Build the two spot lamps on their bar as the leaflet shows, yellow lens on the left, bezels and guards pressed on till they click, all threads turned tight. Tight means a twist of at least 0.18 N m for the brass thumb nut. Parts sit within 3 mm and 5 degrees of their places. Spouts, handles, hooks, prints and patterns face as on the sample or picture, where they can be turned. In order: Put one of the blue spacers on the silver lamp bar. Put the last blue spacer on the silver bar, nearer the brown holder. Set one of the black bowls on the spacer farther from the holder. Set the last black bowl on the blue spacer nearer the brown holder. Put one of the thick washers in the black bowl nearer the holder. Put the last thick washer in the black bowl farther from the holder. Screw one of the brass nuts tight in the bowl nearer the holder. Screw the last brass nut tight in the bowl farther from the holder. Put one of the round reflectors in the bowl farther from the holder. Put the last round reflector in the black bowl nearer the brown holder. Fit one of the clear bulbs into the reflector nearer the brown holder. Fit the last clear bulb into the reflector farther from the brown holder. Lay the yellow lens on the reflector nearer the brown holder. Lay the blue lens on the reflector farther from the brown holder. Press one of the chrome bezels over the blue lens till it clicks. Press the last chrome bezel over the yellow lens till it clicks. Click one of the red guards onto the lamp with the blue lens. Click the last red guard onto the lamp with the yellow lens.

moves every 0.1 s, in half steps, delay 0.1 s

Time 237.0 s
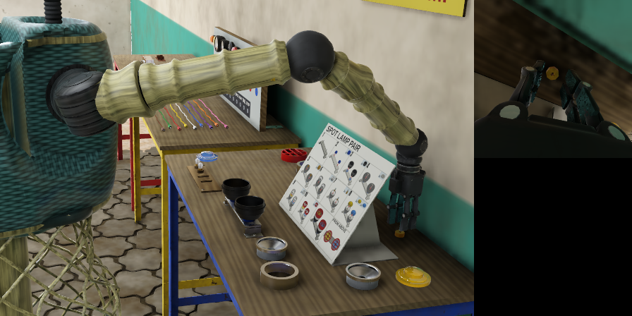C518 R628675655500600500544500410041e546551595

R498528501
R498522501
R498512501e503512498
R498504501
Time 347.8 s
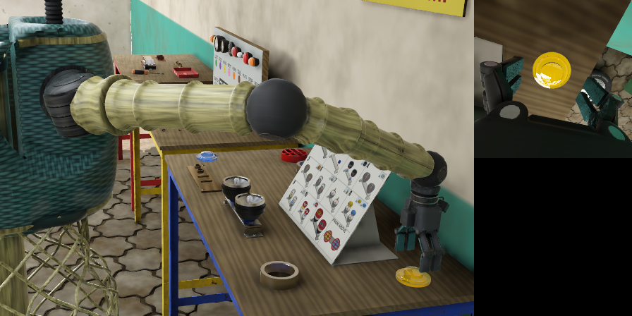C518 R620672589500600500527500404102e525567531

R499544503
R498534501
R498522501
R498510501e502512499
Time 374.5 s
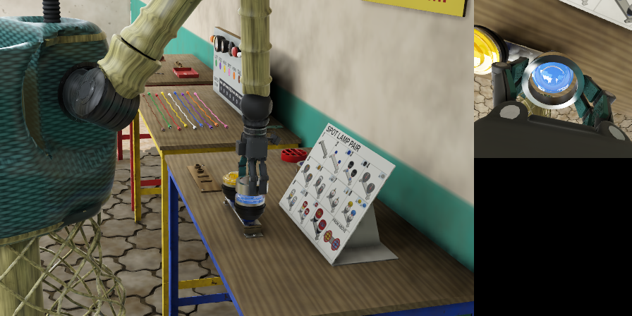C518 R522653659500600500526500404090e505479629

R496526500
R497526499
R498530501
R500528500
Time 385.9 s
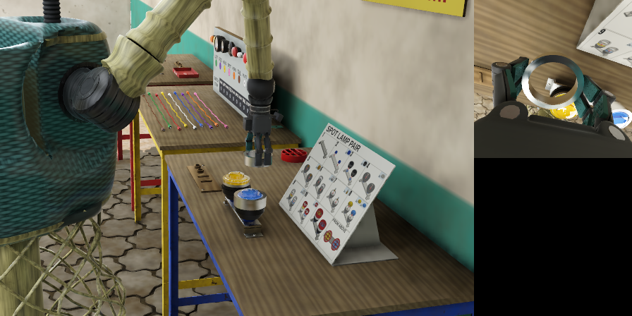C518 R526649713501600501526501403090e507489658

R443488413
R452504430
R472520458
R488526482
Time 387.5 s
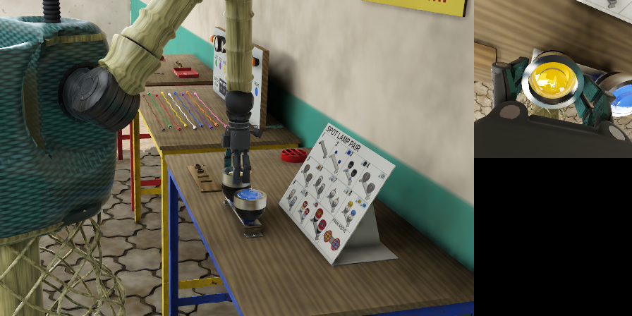C518 R511659696500600500526500403090e498485663

R498522501
R498520501
R500516500
R500516500
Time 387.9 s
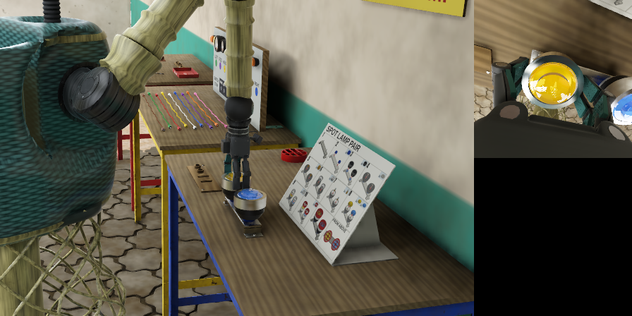C518 R511663696501600500526499403090e499488668

R499522498501500502500
R499528498
R499532498
hold
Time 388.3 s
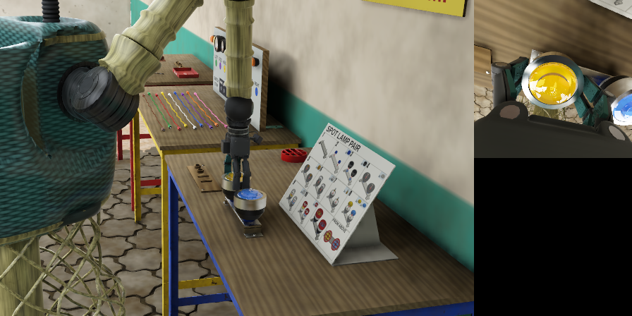C518 R511663696501600500526500403090e500489669

R500528500
hold
hold
R500510500
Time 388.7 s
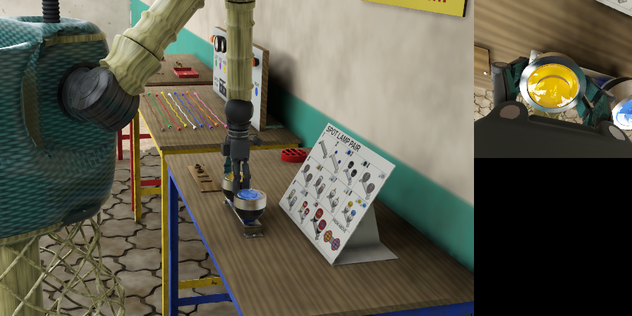C518 R511665696500600500526500404090e500490670

R500506500
R500500500
R500498500
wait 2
R500498500500500500512
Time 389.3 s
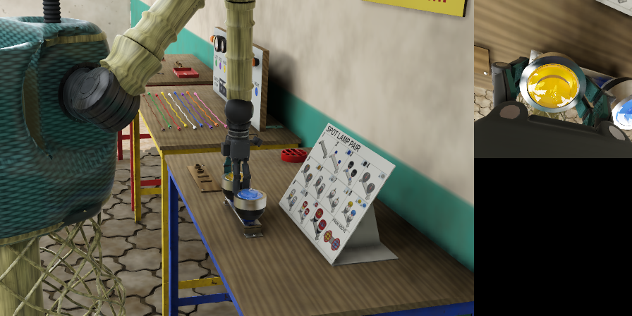C518 R511665696500600500526500404090e500490670

hold
hold
hold
R498488501
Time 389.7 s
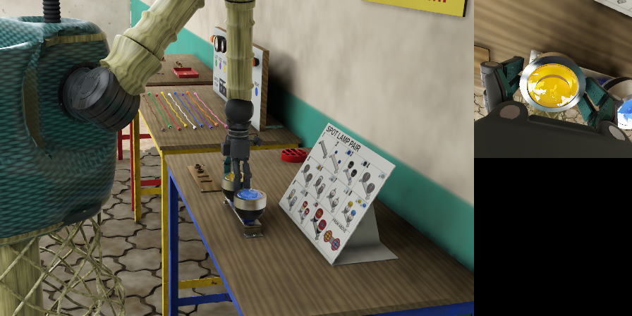C518 R511664696500600500526500404102e500490670

R498468501e500478459
R500438500e495460429
R503410501e483444404
R518404515
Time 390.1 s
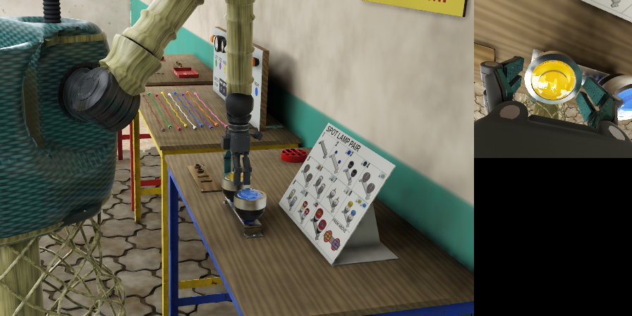C518 R511658696500600500526500404102e499485662

R538420536
R561454560500502500510
R581498576
R590530587e566560537
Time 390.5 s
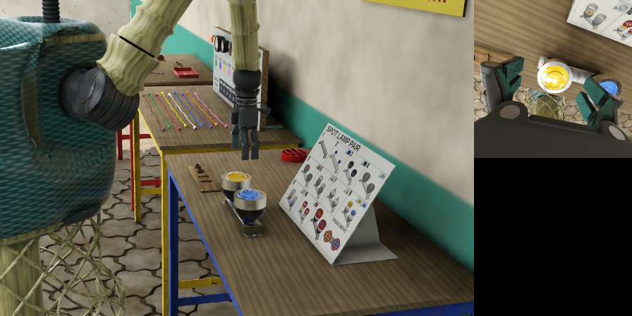C518 R518641703500600500526500403104e499479646

R592540588500502500500
R592542584
R593542581502502499500
R596544577e558578543
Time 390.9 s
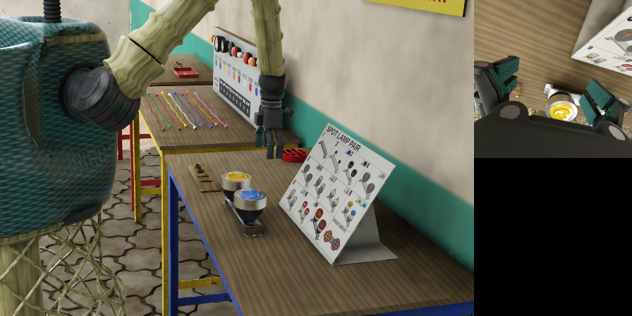C518 R538648721499600499525500403112e512492655

R601546574502502499500e556582540
R606546567e552584535
R608544559501502497500e550588529
R612542550501502497500
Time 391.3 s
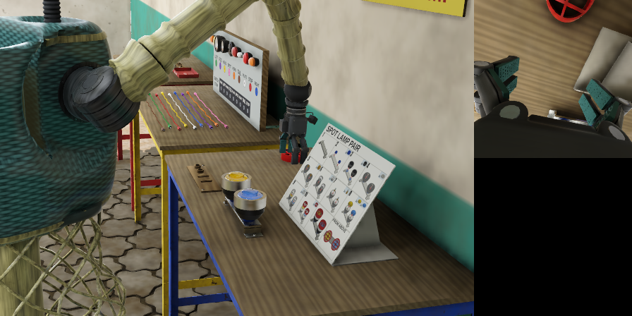C518 R559657736499600499524500403112e524510663

R616544536
R608544525501502497500
R590542519
R565536514
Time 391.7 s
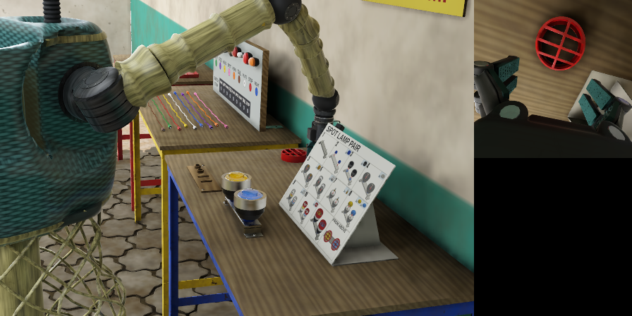C518 R583665744499600499523499403112e534529668

R537530509
R516522505
hold
R501502502502500499500
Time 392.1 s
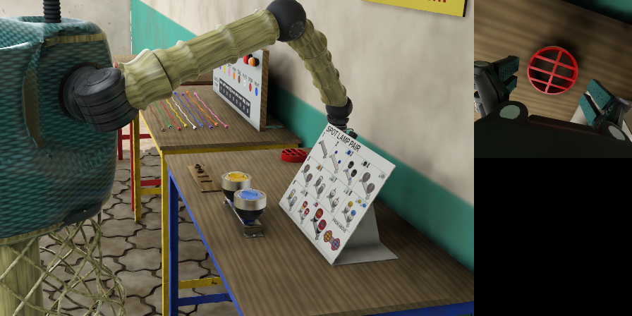C518 R593672746499600499522499403112e538539670

hold
hold
R498514501
R498528501e506520503
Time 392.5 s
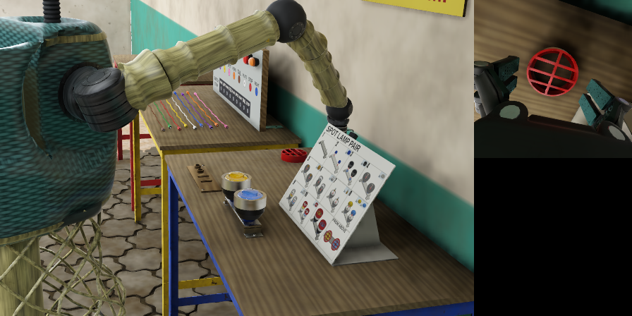C518 R593672746500600500522500403112e538539670

R498540501e507528505
R500544500e507530508
R497536499e505524509
R498522501e503516505
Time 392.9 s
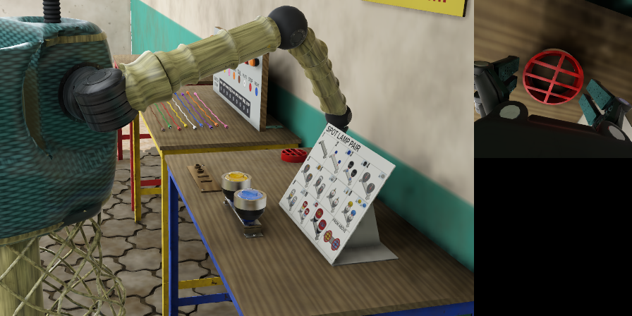C518 R593680746500600500522500403112e539545671

R498510501
hold
R500498500500500500477
R500500500
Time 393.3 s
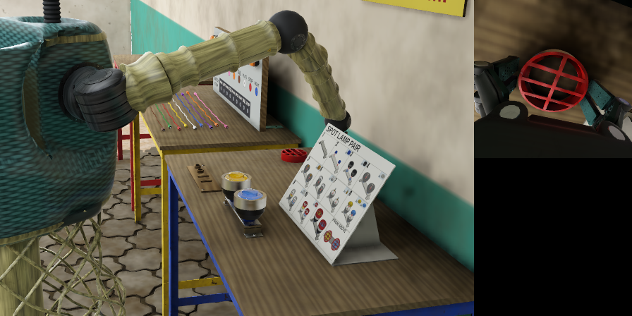C518 R593683747500600500522500403112e540547672

R500500500
hold
hold
hold
R500480500
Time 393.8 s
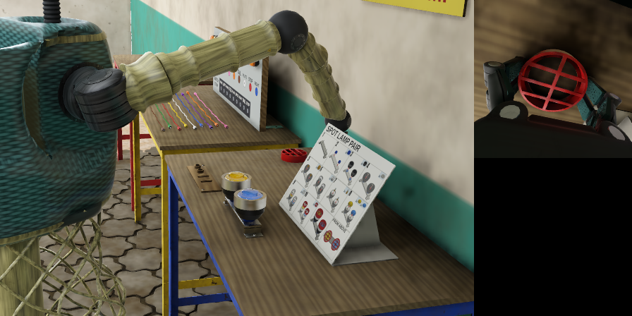C518 R593683746500600500522500403098e540547672

R496456500
R481426499
R459412496
R425416493e468408479
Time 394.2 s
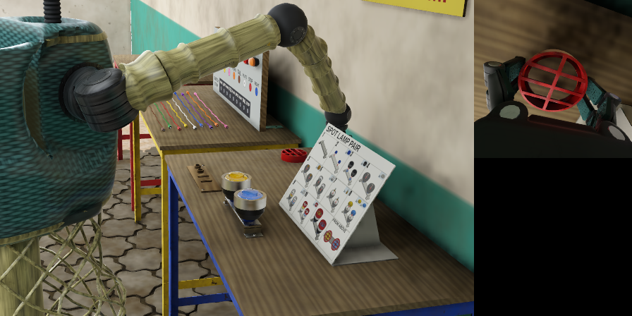C518 R591675746500600500522500403098e538540670

R397436491500498500500e460408486
R383458487e453414494
R377472481498496501500e452424499
R378478469e452428497
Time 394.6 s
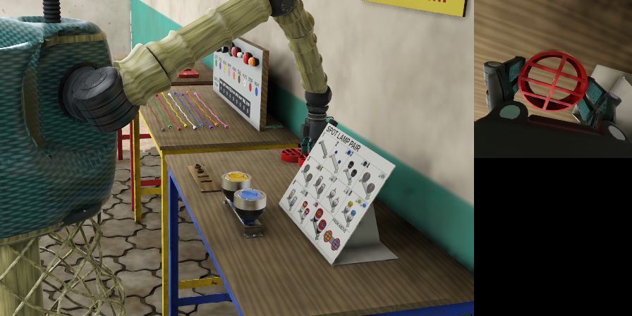C518 R572661744501600501523501403098e529520667

R383476458e451428490
R391474439499498503500
R402472422499496503500
R418472406
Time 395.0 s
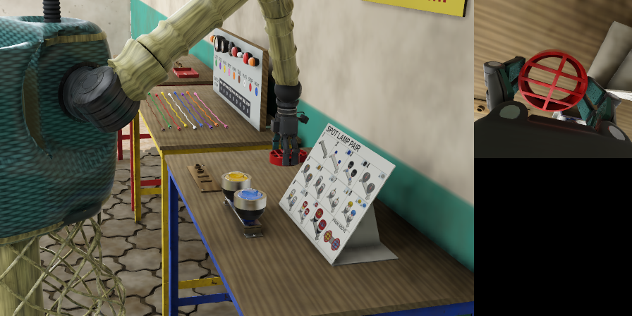C518 R548656735501600500524500403098e518504666

R435474394498496501500e467438441
R451474387
R464474381499498503500
R473476378499498503500
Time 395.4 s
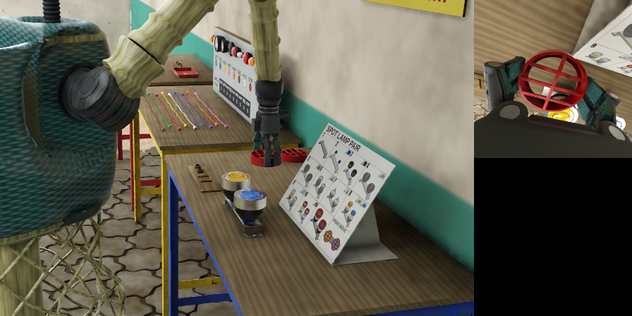C518 R533650714501600501527500404098e510490654

R477476376498498501500
R479476376e479460413
R479478379497496499500
R479486379
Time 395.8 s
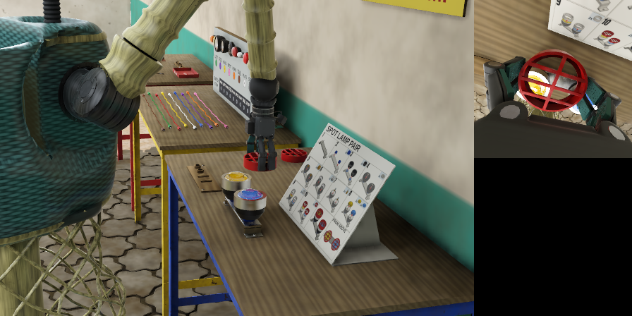C518 R528645687500600501528501404098e505480635

R482496384498498501500
R484520408
R488542438
R495546471
